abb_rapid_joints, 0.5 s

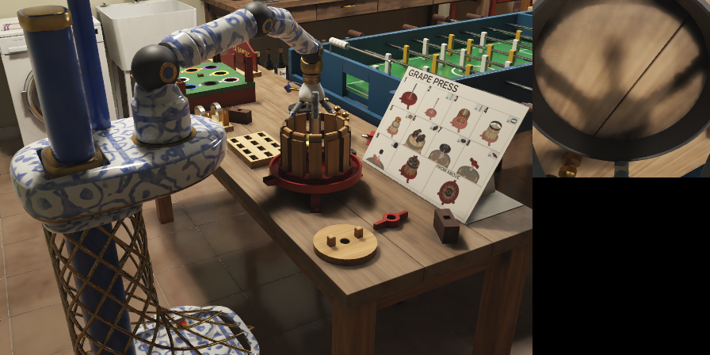R joints -15 74 14 50 -16 57 28, 640 226 20, -1 1 -100, 100 -1 -1, 142, tips 0 -97 136, 85 49 136, -83 49 137. Torso joints 581. Base. Camera -315 -1265 707, 41 79 -45, 88 -48 -4
MoveAbsJ [-15.2,74.2,14.2,50.3,-15.8,57.1,28.4], vmax, fine, tool0;
g_MoveTo 142.1;
Set_thumb [0.0,-97.3,136.4];
Set_index [84.6,49.0,136.5];
Set_middle [-83.1,48.7,137.1];
Set_torso [580.6];
Set_base [0.0,0.0,0.0];

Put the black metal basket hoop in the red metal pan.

MoveAbsJ [-12.4,57.9,15.0,61.4,-13.9,62.4,27.6], vmax, fine, tool0;
Set_thumb [0.0,-71.1,146.6];
Set_index [51.7,29.1,149.5];
Set_middle [-51.2,30.0,148.8];
Set_base [-0.1,0.1,0.0];
